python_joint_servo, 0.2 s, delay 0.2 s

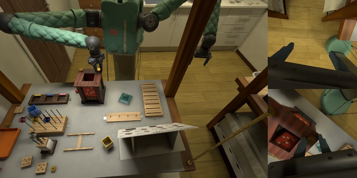R joints 108 44 -102 138 -81 81 -147, 492 -96 238, 0 0 -100, -86 52 0, 36. L joints 33 136 -63 135 107 -51 3, 289 659 205, 0 0 -100, 0 -100 0, 110. Torso joints 652. Base. Camera 1212 206 937, -63 -3 -78, -10 99 3
right.servo_j([1.883, 0.768, -1.781, 2.409, -1.415, 1.415, -2.565])
right.gripper.move(0.036)
left.servo_j([0.576, 2.374, -1.105, 2.361, 1.864, -0.894, 0.055])
left.gripper.move(0.110)
torso.move(0.652)
base.move(0.000, 0.000, 0.000)

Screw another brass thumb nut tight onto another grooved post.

right.servo_j([1.885, 0.766, -1.781, 2.411, -1.415, 1.416, -2.561])
right.gripper.move(0.010)
left.servo_j([0.578, 2.375, -1.109, 2.361, 1.865, -0.892, 0.051])
